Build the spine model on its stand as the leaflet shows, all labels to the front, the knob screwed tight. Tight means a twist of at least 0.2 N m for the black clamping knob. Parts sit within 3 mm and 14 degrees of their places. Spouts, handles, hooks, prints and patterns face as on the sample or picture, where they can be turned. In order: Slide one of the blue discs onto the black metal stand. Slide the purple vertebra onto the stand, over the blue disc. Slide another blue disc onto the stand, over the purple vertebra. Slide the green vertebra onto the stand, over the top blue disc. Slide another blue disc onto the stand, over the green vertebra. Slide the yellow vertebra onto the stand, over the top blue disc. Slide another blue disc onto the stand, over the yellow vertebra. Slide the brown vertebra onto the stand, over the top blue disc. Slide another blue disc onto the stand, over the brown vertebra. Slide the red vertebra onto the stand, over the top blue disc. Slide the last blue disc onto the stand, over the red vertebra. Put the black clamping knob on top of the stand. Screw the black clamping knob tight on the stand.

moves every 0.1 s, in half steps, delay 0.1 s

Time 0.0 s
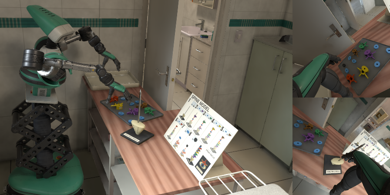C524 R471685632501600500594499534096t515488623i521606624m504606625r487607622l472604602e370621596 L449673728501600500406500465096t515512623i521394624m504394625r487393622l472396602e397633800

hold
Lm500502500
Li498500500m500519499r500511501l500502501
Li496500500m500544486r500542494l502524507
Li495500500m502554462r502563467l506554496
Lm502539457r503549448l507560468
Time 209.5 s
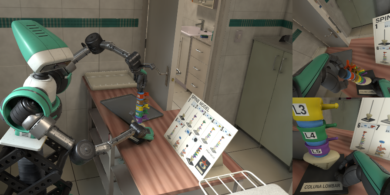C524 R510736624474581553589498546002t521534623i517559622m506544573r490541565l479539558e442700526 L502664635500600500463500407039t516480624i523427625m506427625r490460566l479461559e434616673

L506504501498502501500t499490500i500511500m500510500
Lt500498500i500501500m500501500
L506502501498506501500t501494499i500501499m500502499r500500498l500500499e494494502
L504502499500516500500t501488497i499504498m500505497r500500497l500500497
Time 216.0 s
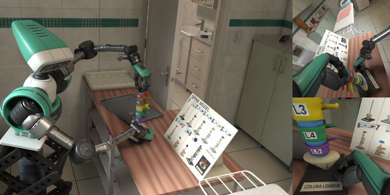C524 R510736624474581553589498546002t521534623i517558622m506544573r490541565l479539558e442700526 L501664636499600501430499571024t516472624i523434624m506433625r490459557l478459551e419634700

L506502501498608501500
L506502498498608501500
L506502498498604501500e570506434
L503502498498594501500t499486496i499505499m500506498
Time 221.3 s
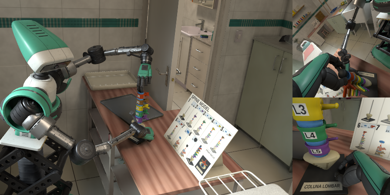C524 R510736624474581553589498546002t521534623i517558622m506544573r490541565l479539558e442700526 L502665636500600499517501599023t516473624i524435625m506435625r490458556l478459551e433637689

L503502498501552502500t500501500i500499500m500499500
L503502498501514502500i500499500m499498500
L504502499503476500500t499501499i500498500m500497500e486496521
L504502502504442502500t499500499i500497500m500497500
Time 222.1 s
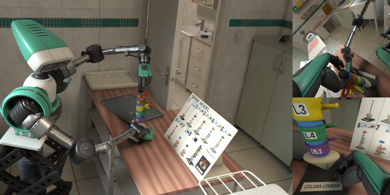C524 R510736624474581553589498546002t521534623i517558622m506544573r490541565l479539558e442699526 L502665636499600500483500599038t515480624i524428625m505427625r490459559l478459553e431637692

L506504501500392500500t500499500l501502504
L506504501503392500500r500500504l501501503
L506500501502392499500e468468508
L506500501500390500500r500500502l500500502
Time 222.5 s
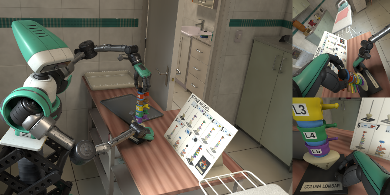C524 R510736624474581553589498546002t521534623i517558622m506544573r490541565l479539558e442700526 L502665636499600500415499552038t515480624i524427625m506427625r490460565l479461558e417632700

L504502499500390500500
L506504501501390502500e519446460
L508502501503390500500
L507502502503390500500
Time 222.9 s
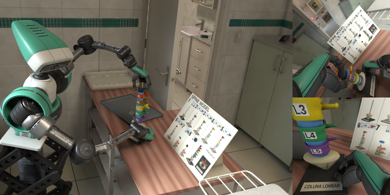C524 R510736624474581553589498546002t521534623i517558622m506544573r490541565l479539558e442700526 L502665635500600499401499488038t515480624i524427625m506427625r490460566l478461559e418625696

L506502501503392500500e548448419
L506502501502396503500
L506502501502406503500
L506504501502426503500
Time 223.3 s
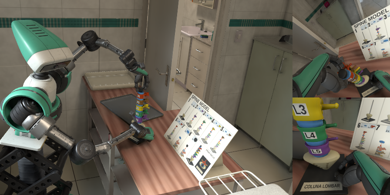C524 R510736624474581553589498546002t521534623i517558622m506544573r490541565l479539558e442700526 L502664635500600499435499424038t515480624i524427625m506427625r490460566l478461559e427615682

L504504502501446502500e526490452
L504502502501470502500
L504502502
hold
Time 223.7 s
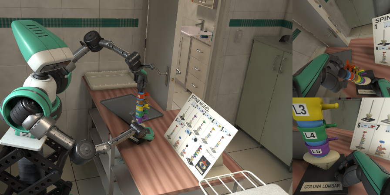C524 R510736624474581553589498546002t521534623i517558622m506544573r490541565l479539558e442700526 L502664635500600500463500407038t515480624i524427625m506427625r490460566l478461559e432613672

hold
Lt500498500i500502500m500503500
L506504501500502500500t500492500i500508500m500509500
L506504501500504500500t500498500i500503500m500502500
Lt500495499i499502500m500502499r500499499l501499499
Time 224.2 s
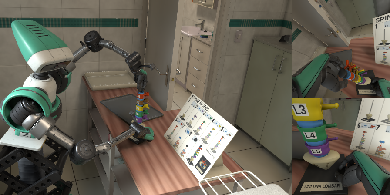C524 R510736624474581553589498546002t521534623i517558622m506544573r490541565l479539558e442700526 L502665635500600500463500407032t515477624i524430625m506430626r490460566l478461559e432613672

Lt501490498i499503499m500505498r500500497l501499498
Lt501483495i499507498m499509497r500500497l501500497
Lt501488497i499505499m499507498r500500497l501500497
Lt501487497i499507499m500509498r500500497
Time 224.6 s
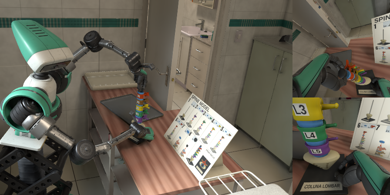C524 R510736624474581553589498546002t521534623i517558622m506544573r490541565l479539558e442700526 L502665635500600500461500408025t515472623i523432625m506432625r490460564l479461557e432613672

L505502503498504501500r500500497l500500498
L504502502498516501500t501486496m500509497r500500497l500500498
L504502502500532500500r500500497l500500498
L504504502500558500500t500488497i500505498m500507497r500499497l500499498
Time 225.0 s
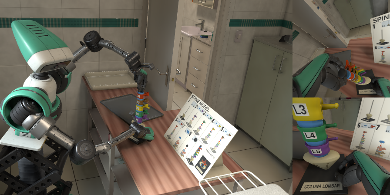C524 R510736624474581553589498546002t521534623i517558622m506544573r490541565l479539558e442700526 L502665635500600500457499410024t516472624i523433625m506433625r490460560l479461554e432613673

L504504502498580501500l500499498e461516564
L504504502498598501500i500505499
L504502502498606501500t499488497r500499499l500499499
L504504502498610501500e453550576
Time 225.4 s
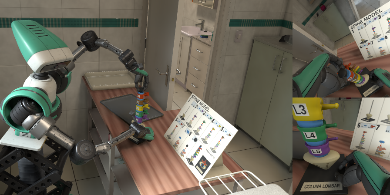C524 R510736624474581553589498546002t521534623i517558622m506544573r490541565l479539558e442700526 L502665635499600500418499443024t516472624i524433625m506433625r490459557l479460552e425617685

L504504502498610501500t499487497r499499499l500499499
L504504502497610500500t500485496i499506499m500508498r499499499
L506504501497610500500t500484495i499507498m500509497
L507504502499610498500t501483495m500510497r500499499e502540516
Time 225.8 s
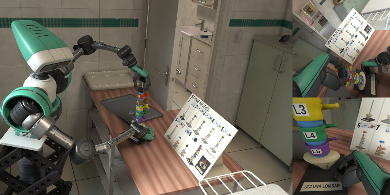C524 R510736624474581553589498546002t521534623i517558622m506544573r490541565l479539558e442700526 L501665635499600500401499516024t515472624i524434625m506433625r490458556l478458551e417628698

L506504501500610500500t501482495
L506504501500610500500
L506504501498612501500e555520469
L506504501497612500500
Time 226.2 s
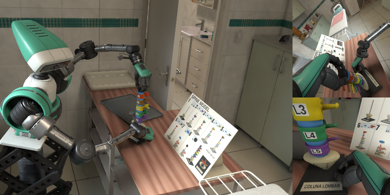C524 R510736624474581553589498546003t521534623i517558622m506544573r490541565l479539558e442700526 L501665636499600501440499580023t516472624i524434625m506433625r490457556l478458551e421635699

L504502499498610501500e573508440
L504502499498604501500
L506502498500596500500t499486496i499505499m500506498e569498423
L503502498500576500500t499495499i500502500m500502499
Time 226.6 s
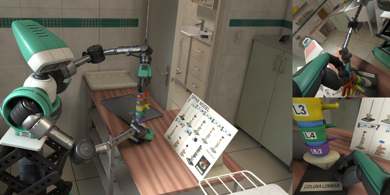C524 R510736624474581553589498546003t521533623i517558622m506544573r490541565l479539558e442700526 L502665636500600500512500599023t517472624i524434625m506434625r490457556l478458551e434637688

L503502498501552502500t499500500i500499500m500499500
L503502498502514503500t499501500i500499500m500498500
L504504499504476502500t498501500i500498500m500498500
L504502502503442500500t499501499i500497500m500497500e460492549
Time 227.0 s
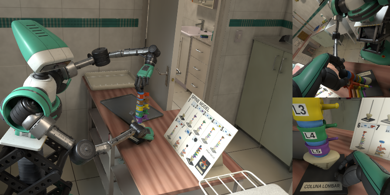C524 R510736624474581553589498546003t521533623i517558622m506544573r490541565l479539558e442700526 L502665636500600499546501589028t518475625i524433625m506433625r490457556l478458551e441637679

L502502503501418502500t499503499i500495500m500495500r500501501l500501501
L502502503500402500500t498504500r500503503
L504504502500394500500i500497500r500502506l501502505e426496568
L504504502500390500500t499501500m500499500l501501504
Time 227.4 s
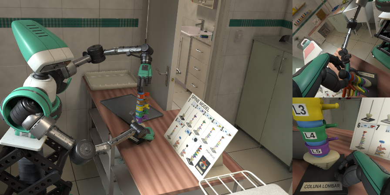C524 R510736624474581553589498546003t521533623i517558622m506544573r490541565l479539558e442700526 L502665636500600500496500600036t516479624i524428625m506428625r490459557l478459551e431637691

L504502502500390500500r500500503e435482541
L504502502502390499500r500500502l500500502
L506502501502390499500r500500502
L506502501500390500500r500500502l500500502e484460492
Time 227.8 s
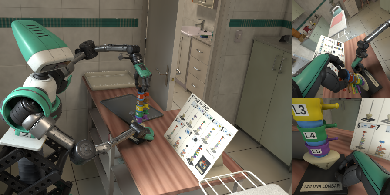C524 R510736624474581553589498546003t521533623i517558622m506544573r490541565l479539558e442700526 L501665636499600500428500569038t515480624i524427625m506427625r490460562l478460556e419633700

L506502501500390500500r500500502
L506500501503388500500r500500502l500500502
L507502499503388500500r500500502e529438444
L507502499503388500500l501500501
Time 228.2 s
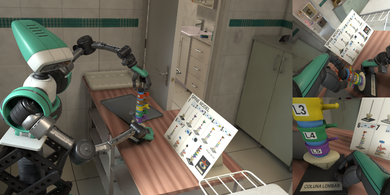C524 R510736624474581553589498546003t521533623i517558622m506544573r490541565l479539558e442700526 L501665636500600499400500499038t515480624i524427625m506427625r490460565l478461558e418625697

L506502501503390500500l501500501
L506502501501396502500e548460416
L507502502501404502500
L506502501502424503500
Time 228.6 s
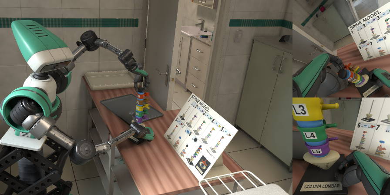C524 R510736624474581553589498546003t521533623i517558622m506544573r490541565l479539558e442700526 L502665635500600499428500430038t515480624i524427625m506427625r490460566l479461559e426615682

L506504501502446503500
L504504502501472502500
hold
hold
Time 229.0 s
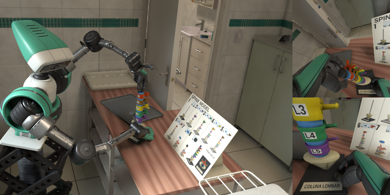C524 R510736624474581553589498546003t521533623i517558622m506544573r490541565l479539558e442700526 L502665635500600500462500407038t515480624i524427625m506427625r490460566l479461560e432613672

hold
Lt500498500i500502500m500503500
Lt500493500i500508500m500508500
L506502501500502500500t500498500i500503500m500502500
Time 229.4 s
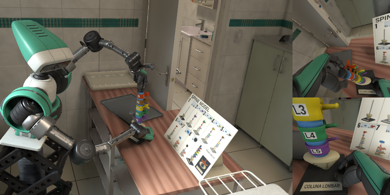C524 R510736624474581553589498546003t521533623i517558622m506544573r490541565l479539558e442700526 L502665635500600500463500407035t516478624i524428625m506429625r490460566l479461560e432613672

L506502501500504500500t500491499i499503500m500503499r500500499l500500499
Lt501482495i498507498m500508497r500500497l500500497
Lt503471490i498513496m499514495
Lt503472489i498514495m499515494r500500497l501500497
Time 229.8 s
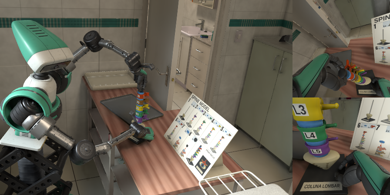C524 R510736624474581553589498546003t521533623i517558622m506544573r490541565l479539558e442700526 L502665635500600500461500408024t516471623i523433625m506432625r490460564l479461557e432613672

Lt503471488i498516495m499517493r500500497
Lr500500497l501499498
Lm500516494r500500497l500500498
L504500502r500500497l500500498
L504498502
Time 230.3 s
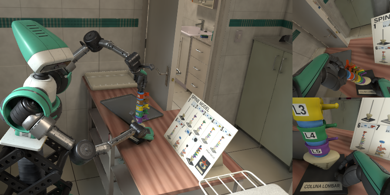C524 R510736624474581553589498546003t521534623i517558622m506544573r490541565l479539558e442700526 L502665635500600500461500408023t515471623i523434625m505433625r490460560l479460554e432613672

Lr500499498l500499498
hold
hold
L504500502498538501500r500499499l500499499e478496527
L504500502498576501500
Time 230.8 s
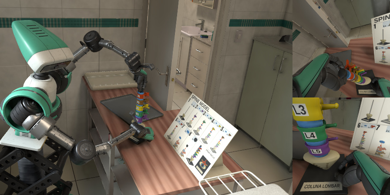C524 R510736624474581553589498546003t521533623i517558622m506544573r490541565l479539558e442700526 L502665635500600500459500409023t515471623i523433625m505433625r490459557l479459552e432613672

L502500503498598501500
L504500502500596500500t498471488r499499499
L506500501500574500500e463526557
L506500498500552500500
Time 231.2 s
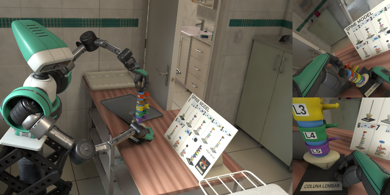C524 R510736624474581553589498546003t521533623i517558622m506544573r490541565l479539558e442700526 L502665636500600500413500452022t520471623i523433625m505435625r490458556l478458551e424617686

L506500498500538500500t495471488m501514494r500499499
L504500499498534501500
L504500499497534500500
L506502501497534500500
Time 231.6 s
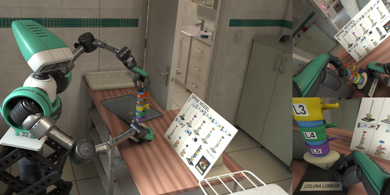C524 R510736624474581553589498546003t521533623i517558622m506544573r490541565l479539558e442700526 L502665636499600500403500477023t518471623i523433625m506433625r490457556l478458551e420621692

L504500502500534500500
L506500501500534500500
L506502501498534501500t496471488
L504500502498534501500e490512513
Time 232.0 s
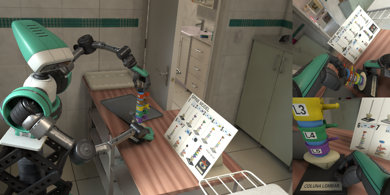C524 R510736624474581553589498546003t521533623i517558622m506544573r490541565l479539558e442700526 L502665636500600500400500501023t517471624i523434625m506433625r490457556l478458551e418625696

L504500502498534501500
L504500502498538501500
L504502502498560501500
L504502502498586501500
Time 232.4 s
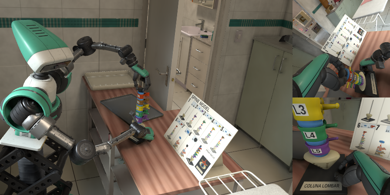C524 R510736624474581553589498546003t521533623i517558622m506544573r490541565l479539558e442700526 L501665636500600500404500527023t516471623i523434625m507433625r490457556l478458551e416628699

L504502502500600500500e518528501
L506502501499598498500t497474490i499513496m499515494
L506500501499576498500t497472489i499514496
L504500499498554501500t497471488m499516493
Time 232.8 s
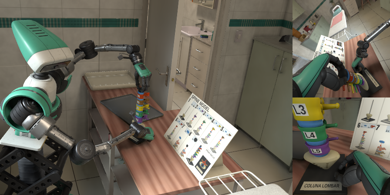C524 R510736624474581553589498546003t521533623i517558622m506544573r490541565l479539558e442700526 L501665636500600500444500583023t516471624i523434625m506433625r490457556l478458551e421635699

L504502499500540500500
L506502501500488500500
hold
hold
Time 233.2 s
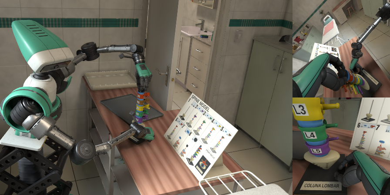C524 R510736624474581553589498546003t521533623i517558622m506544573r490541565l479539558e442700526 L501665636500600500447500585022t514471623i524436625m505433625r490457556l478458551e422636698

hold
hold
L508502501503496500500t500481494i499507498m501510496
L508502501503492500500t500497500i500501500m500502500
L507502499502488499500t500501500i500499500m500499500
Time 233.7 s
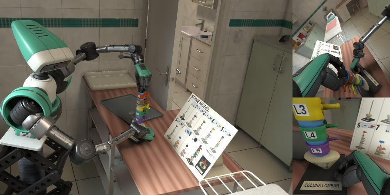C524 R510736624475581553589498546003t521533623i517558622m506544573r490541565l479539558e442700526 L501665636500600500445500584023t513472623i524436625m505433625r490457556l478458551e421636699

L506504501500482500500i500498500m499498500
L506504501501472502500t500500499i500498500m500498500e490490503
L506504501501460502500t500501499i500497500m500497500
L506504501501438502500t500507500i500493500m500493500r500501502l500501502
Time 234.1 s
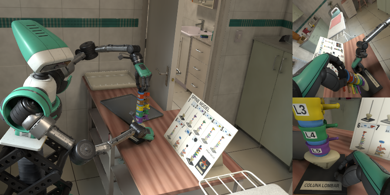C524 R510736624474581553589498546003t522533623i517558622m506544573r490541565l479539558e442700526 L502665636500600500435500576028t513475624i524433625m505431625r490457556l478458551e420635700

L504504502500418500500t501510500i500492500m501493500r500501504l500501503e480472500
L503502500502404499500t501507501m501496500r500503505l501503504
R496534495 L504500499502398499500t501502501i499497501r500501506l501501505
L506502498500394500500r500500504e522450460
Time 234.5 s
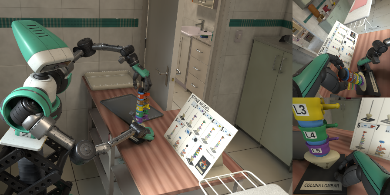C524 R510736624474581553589498546003t521533623i517558622m506544573r490541565l479539558e442700526 L502665636500600500405500533044t514483624i524425625m506424625r490459560l478460554e416629699

L507502499500392500500i500499500r500499503l500500503
R496536495 L506502501503390500500r500500502e541442429
L506502501503392500500r500500502l500500502
L504502499503398500500e548460416
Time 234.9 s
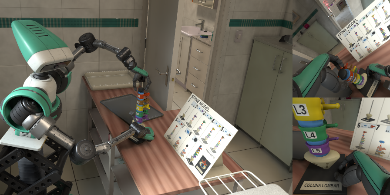C524 R510736624474581553589498546003t521533623i517558622m506544573r490541565l479539558e442700526 L502665636500600500409500459044t514483625i524424625m506424625r490459564l478461558e422619690

L504504499501406502500r500500501
L504504499501426502500
L506504501501448502500
L504502502501472502500e512494473
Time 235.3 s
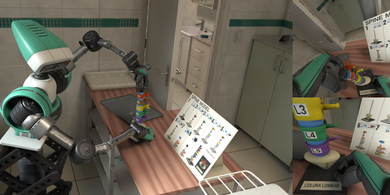C524 R510736624474581553589498546003t522533623i517558622m506544573r490541565l479539558e442700526 L502665635501600500452501412045t514483625i524424625m506424625r490459566l478461560e431614675

hold
hold
hold
hold
hold
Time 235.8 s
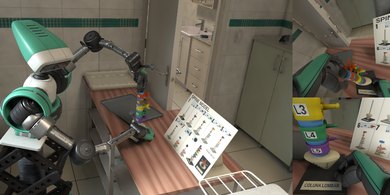C524 R510736624474581553589498546003t522533623i517558622m506544573r490541565l479539558e442700526 L502665635500600501463501407045t514483625i524424625m506424625r490459566l478461560e432613671

L506506501
hold
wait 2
L506504501498500501500t501496500i500503500m500503500
L507502502498502501500t501491500i500508500m500509500
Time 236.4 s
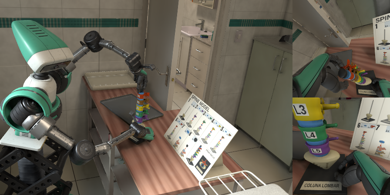C524 R510736624474581553589498546003t521533623i517558622m506544573r490541565l479539558e442700526 L502665635500600501463501407044t515483625i524424625m506424625r490459566l478461560e432613671

Lt500487500i500512500m500512500
L505502503500504500500t500498500i500503500m500502500
Lt500492498i499502499m500503498r500500499l501500499
Lt502481493i498507497m500509495r500500497l501500497
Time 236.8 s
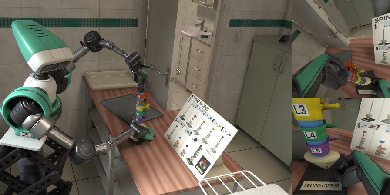C524 R509736624474581553589498546003t521533623i517558622m506544573r490541565l479539558e442700526 L502665636500600500461500408028t515474625i524432625m506431626r490459566l478461560e432613672

Lt503473490i498512496m500513495
L506502501t502481494i499509498m500510497r500500497l501500497
Lt501480494i499510498m499511497r500500497
Ll500500498
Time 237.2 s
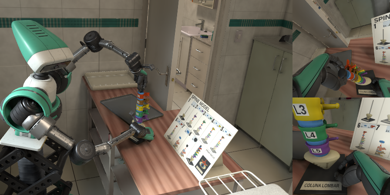C524 R510736624474581553589498546003t521533623i517558622m506544573r490541565l479539558e442700526 L502665635500600501461501408024t516471624i524433625m506432625r490459562l479461556e432613672

L506500501r500500497l500500498
hold
Lr500499497l500499498
hold
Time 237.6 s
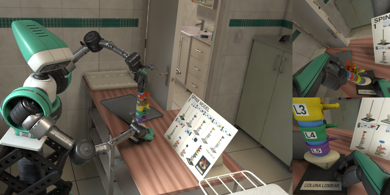C524 R510736624474581553589498546003t521533623i517558622m506544573r490541565l479539558e442700526 L502665635500600501461501408023t515471624i524434625m505433625r490459559l479460553e432613672

hold
L506500501498514501500r499499498l500499498
L506500501498528501500
L504500502500538500500
L506500501500536500500t500476491i499511496m501512495r500499499
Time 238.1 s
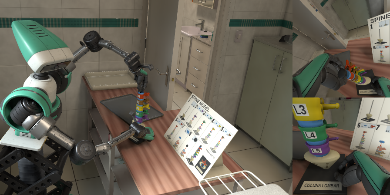C524 R510736624474581553589498546003t521533623i517558622m506544573r490541565l479539558e442700526 L502665636500600500453500412023t516471624i524434625m505433625r490458556l478459551e431614674

L506500501500524500500t499473490i498513496m501513495
Lt498470488i498515495m500514494
hold
hold
